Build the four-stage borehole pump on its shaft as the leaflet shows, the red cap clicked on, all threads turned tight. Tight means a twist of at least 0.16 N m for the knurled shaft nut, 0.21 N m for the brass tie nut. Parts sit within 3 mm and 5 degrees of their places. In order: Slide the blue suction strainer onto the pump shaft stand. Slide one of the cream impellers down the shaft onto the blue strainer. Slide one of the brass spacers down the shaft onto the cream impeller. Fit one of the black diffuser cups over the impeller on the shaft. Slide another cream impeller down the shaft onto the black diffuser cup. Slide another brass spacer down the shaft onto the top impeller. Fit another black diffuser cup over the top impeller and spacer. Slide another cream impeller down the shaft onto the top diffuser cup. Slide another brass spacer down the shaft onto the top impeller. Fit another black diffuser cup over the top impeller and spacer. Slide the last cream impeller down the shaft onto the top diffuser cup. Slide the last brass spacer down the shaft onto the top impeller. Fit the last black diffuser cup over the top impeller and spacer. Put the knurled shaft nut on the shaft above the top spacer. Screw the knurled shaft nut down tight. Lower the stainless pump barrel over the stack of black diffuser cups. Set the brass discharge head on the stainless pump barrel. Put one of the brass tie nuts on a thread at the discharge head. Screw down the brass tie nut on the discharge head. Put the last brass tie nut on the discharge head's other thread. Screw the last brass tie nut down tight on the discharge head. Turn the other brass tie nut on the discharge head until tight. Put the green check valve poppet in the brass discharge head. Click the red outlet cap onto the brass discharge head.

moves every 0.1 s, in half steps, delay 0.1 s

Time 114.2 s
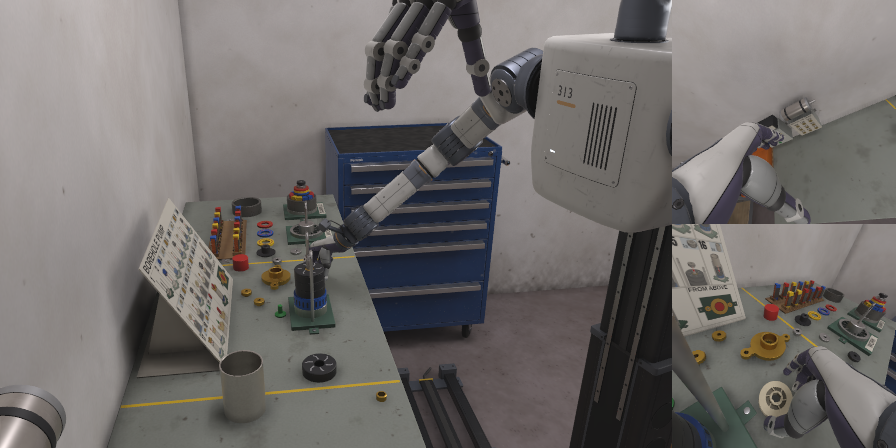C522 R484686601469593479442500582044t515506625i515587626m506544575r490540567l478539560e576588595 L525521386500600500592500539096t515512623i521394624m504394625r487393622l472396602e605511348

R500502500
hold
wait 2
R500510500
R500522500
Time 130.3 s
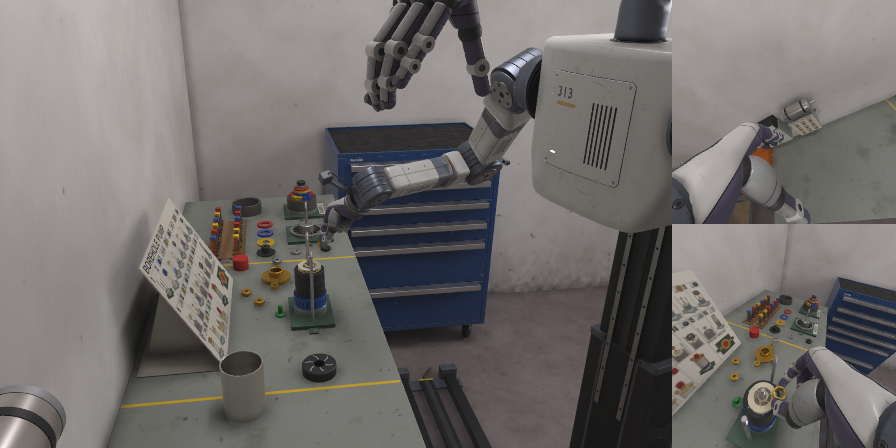C522 R489642568456590494486500599008t515530624i516562625m507545565r490542558l478541552e585600588 L525521386500600500592500539096t515512623i521394624m504394625r487393622l472396602e605511348

R461526499
R482524497500500500500
R494514498
hold
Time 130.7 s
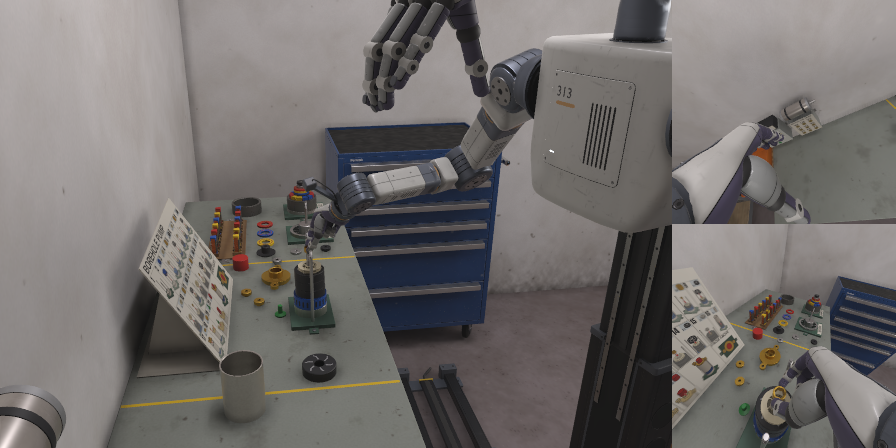C522 R484647567456590494487500599008t515530624i516562625m507545565r490542558l478541552e581602585 L525521386500600500592500539096t515512623i521394624m504394625r487393622l472396602e605511348

hold
hold
hold
hold
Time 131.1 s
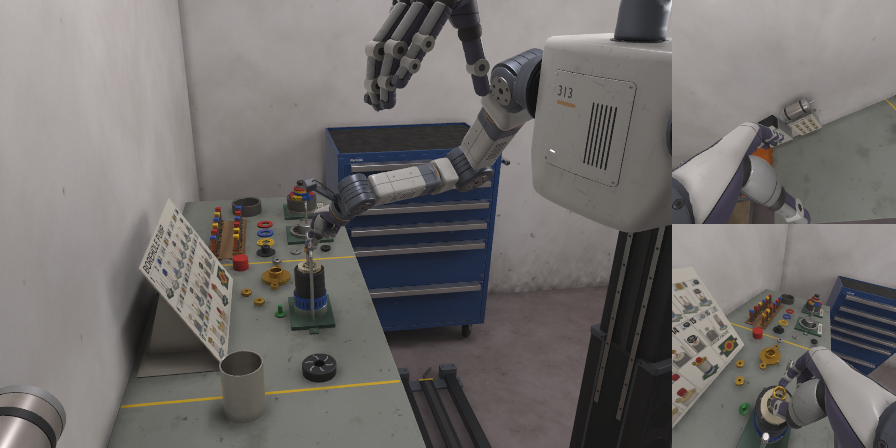C522 R484647567456590494487500599008t515530624i516562625m507545565r490542558l478541552e581602585 L525521386500600500592500539096t515512623i521394624m504394625r487393622l472396602e605511348

hold
hold
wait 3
R502510501500502500500
R503520499
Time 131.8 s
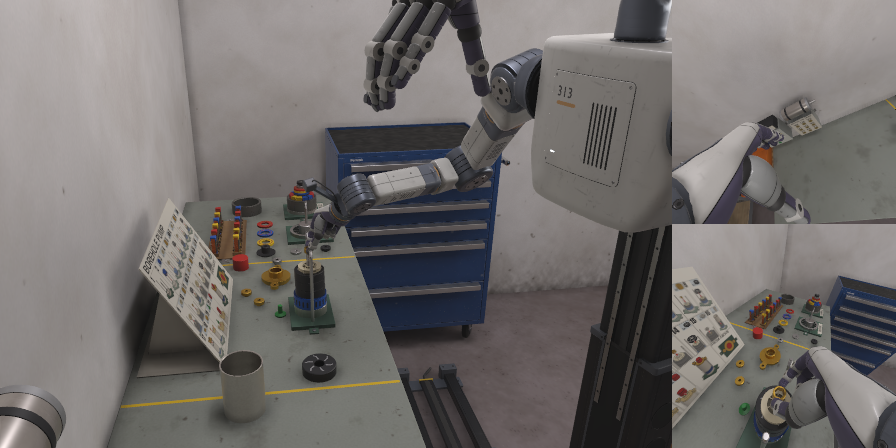C522 R484647567456590494487500599008t515530624i516562625m507545565r490542558l478541552e582602585 L525521386500600500592500539096t515512623i521394624m504394625r487393622l472396602e605511348

R503530499499502497500
R500530500e500504496
R499530502e500504496
R499526502t501505499i501495499r500501500e502504496
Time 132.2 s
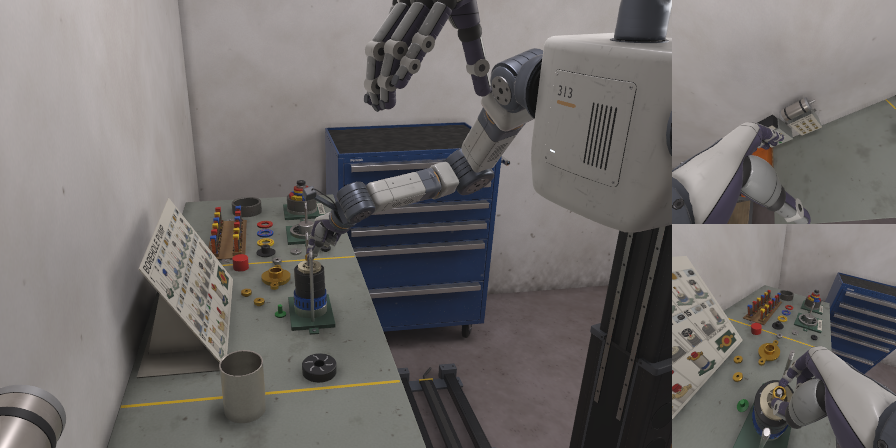C522 R484653568457590494488500599008t515530624i516562625m507545565r490542558l478541552e582604583 L525521386500600500592500539096t515512623i521394624m504394625r487393622l472396602e605511348

R501518498t500502500i500498500r500501500
Rt500499500i500501500r500499500
R500500500t500497500i500503500r500499500
Rt500496500i500504500
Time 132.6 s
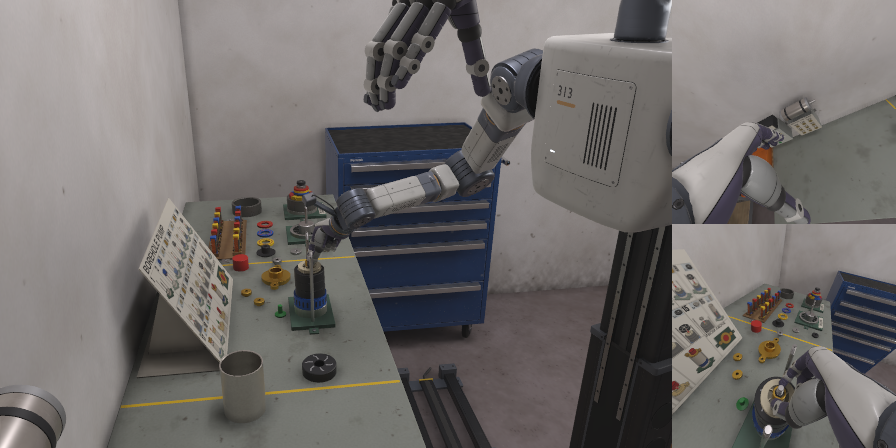C522 R484655567457590494488500599011t515528624i516564625m507545565r490541558l478541552e582604582 L525521386500600500592500539096t515512623i521394624m504394625r487393622l472396602e605511348

hold
Ri500503500m500499503r500500502l500499502
Rt500499500m500500506r500500504l501497503
Rm500499507r500499503l501499505
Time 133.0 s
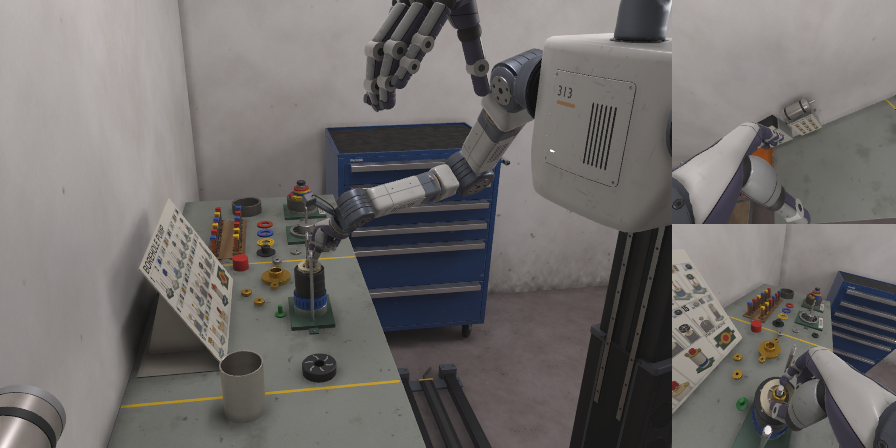C522 R484655567457590494488500599015t515526624i516568626m507544568r490541560l478540554e582604583 L525521386500600500592500539096t515512623i521394624m504394625r487393622l472396602e605511348

Ri499501500m500500506
Rt500499500m500499503r500500502l500500502
Rm500500502r500500502l500500502
hold
Rr499500502l500500502
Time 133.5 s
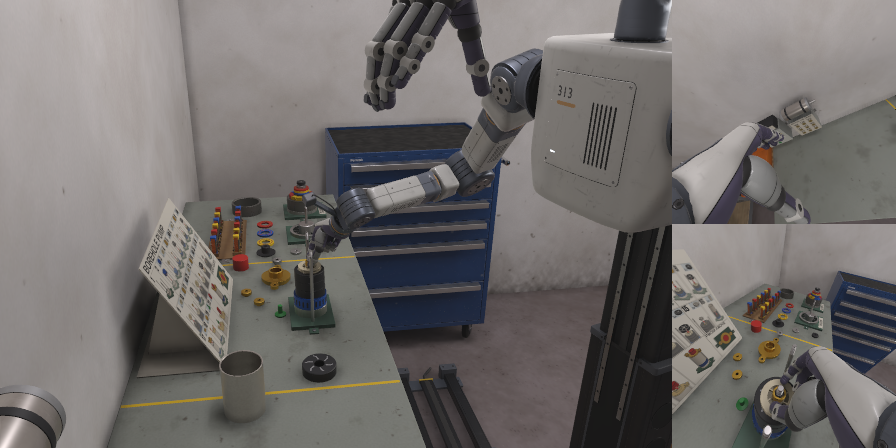C522 R484655567457590494488500599016t515525624i515569626m507543574r490540564l479539559e582604583 L525521386500600500592500539096t515512623i521394624m504394625r487393622l472396602e605511348

hold
Rr500500502
R510496502r500500502
R531488504
R554478505
R573472502499496502500e561472531
